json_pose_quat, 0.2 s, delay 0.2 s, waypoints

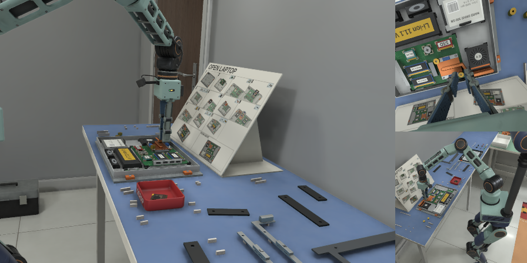R 570 -87 44, 0 0 -100, 31 95 0, 20. Base. Camera -89 -987 329, 65 73 -23, 76 -65 7
{"arm": {"position": [0.570, -0.087, 0.044], "rotation": [0.001, 0.158, 0.987, 0.001], "gripper": 0.020}, "base": [0.000, 0.000, 0.000]}

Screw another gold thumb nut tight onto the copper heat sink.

{"arm": {"position": [0.570, -0.086, 0.044], "gripper": 0.000}}
